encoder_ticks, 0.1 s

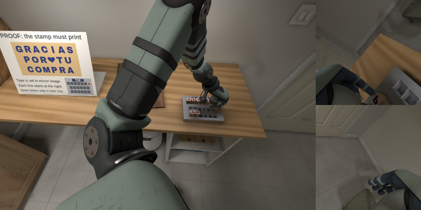R joints 170 65 38 136 82 1 -10, 398 -340 203, 0 0 -100, 94 -35 0, 81, tips 13 -10 103, 18 89 104, 3 90 105, -11 90 102. L joints 137 13 -16 111 -33 -1 -47, 508 235 61, 1 -3 -100, -82 58 -2, 12, tips 13 -22 104, 12 -57 105, 6 -36 59, -8 -34 53. Torso joints 717. Base. Head 58 54. Camera 93 61 580, 31 49 -81, 85 -53 0
3980,2792,2483,3595,2979,2058,1929,81,13,-10,103,18,89,104,3,90,105,-11,90,102,3610,2196,1868,3308,1676,2036,1511,12,13,-22,104,12,-57,105,6,-36,59,-8,-34,53,717,0,0,2048,2708,2667

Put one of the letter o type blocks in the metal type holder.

3980,2792,2483,3595,2979,2058,1929,81,13,-10,103,18,89,104,3,90,105,-11,90,102,3654,2190,1858,3317,1681,2008,1530,12,13,-22,104,12,-57,105,5,-37,61,-8,-34,54,717,0,0,2048,2707,2667
